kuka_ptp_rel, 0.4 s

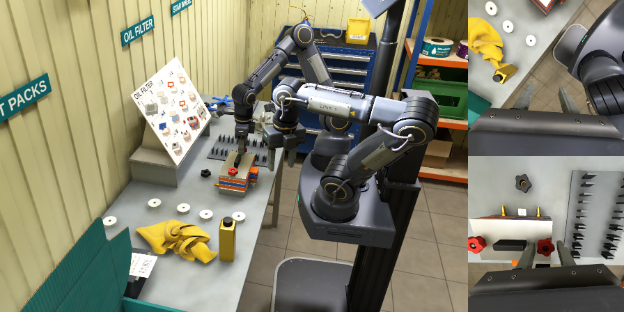R joints -9 31 22 106 -34 60 -131, 408 -67 115, 0 0 -100, 2 -100 0, 44. L joints -22 -21 -7 114 -22 92 -45, 251 269 280, 0 0 -100, -87 -49 -1, 52. Torso joints 511. Base. Camera 244 1238 918, 12 -83 -54, -99 -16 2

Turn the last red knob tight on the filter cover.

R: PTP_REL {A1 0.04, A2 -0.05, A3 -0.04, A4 0.11, A5 -0.05, A6 0.03, A7 -0.07}
R: GRIP(23.7)
